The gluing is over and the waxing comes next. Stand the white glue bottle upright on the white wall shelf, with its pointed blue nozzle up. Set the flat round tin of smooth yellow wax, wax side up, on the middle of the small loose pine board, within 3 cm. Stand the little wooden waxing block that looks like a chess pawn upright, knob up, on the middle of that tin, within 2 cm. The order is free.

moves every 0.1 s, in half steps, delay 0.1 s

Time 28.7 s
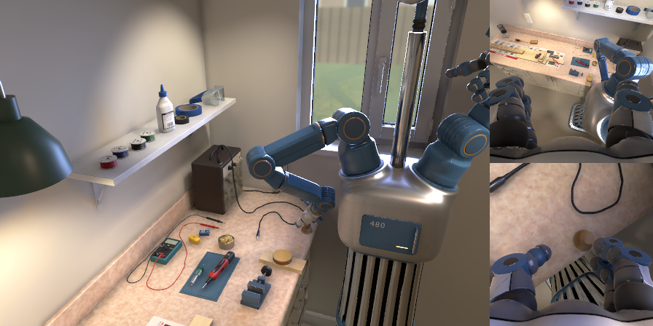C524 R559725595476581553582488555052t500462616i515537617m485537618e508637555 L631551478417555511508491599114t500572616i515429617m485429617e724545528

R521500531500512500500
R513502519500506500500
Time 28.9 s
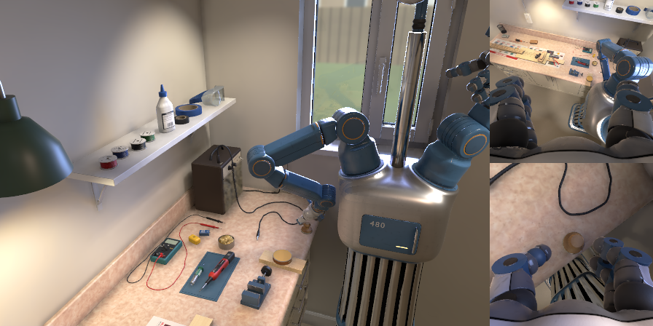C524 R561725599479581554585488551052t500462616i515537617m485537618e509638560 L631551478417555511508491599114t500572616i515429617m485429617e724545528

R506500511
hold
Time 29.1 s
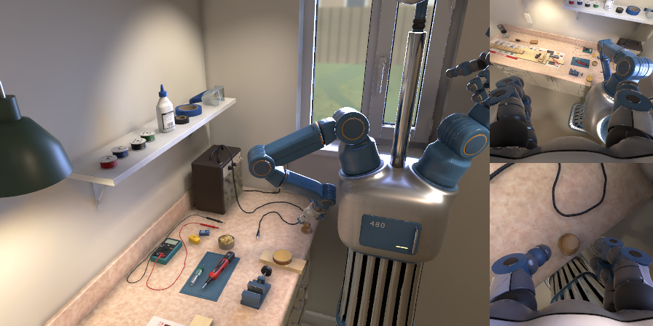C524 R563725601480581555586488549052t500462616i515537617m485537618e509639562 L631551478417555511508491599114t500572616i515429617m485429617e724545528

hold
R500500500
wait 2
R499516504500502500500t500501500m500499500
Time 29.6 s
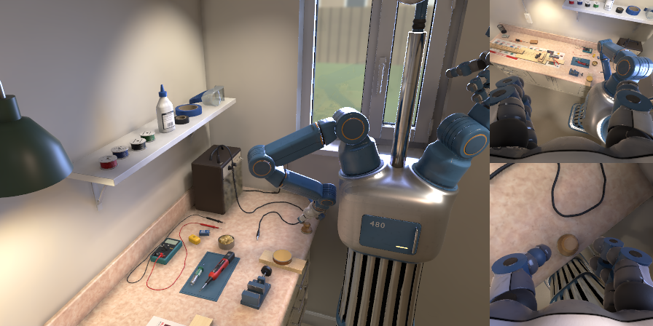C524 R563725601480581555586488549052t500462616i515537617m485537618e509639562 L631551478417555511508491599114t500572616i515429617m485429617e724545528

R497532510t500503499i500498499m500497499
R496544512t500502500i500498500m500497500e511524501
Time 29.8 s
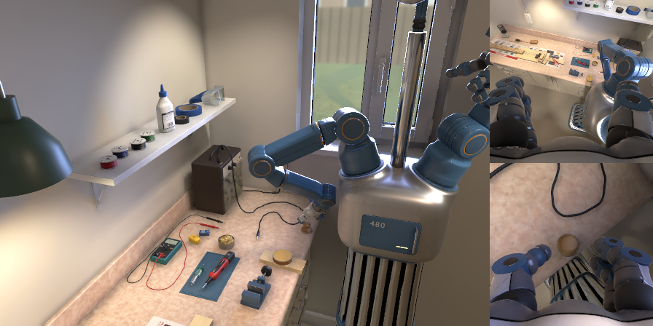C524 R563727602480581555586488549052t500462616i515537617m485537618e509640563 L631551478417555511508491599114t500572616i515429617m485429617e724545528

R496548512
R495538510t500504500i500497500m500496500
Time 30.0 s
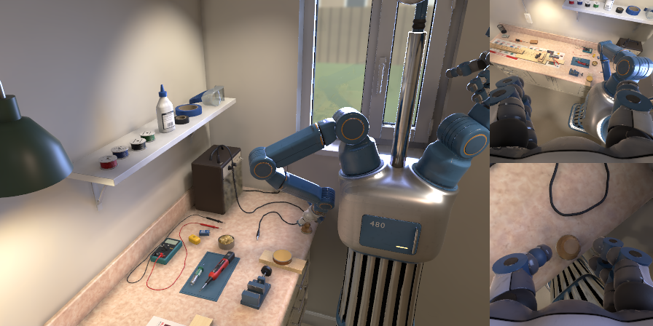C524 R562732603481581555587488549049t500464615i515536617m485535617e511643563 L631551478417555511508491599114t500572616i515429617m485429617e724545528

R498524507t500500501i500500501m500499500
R499512504t500503499i500498499m500497499
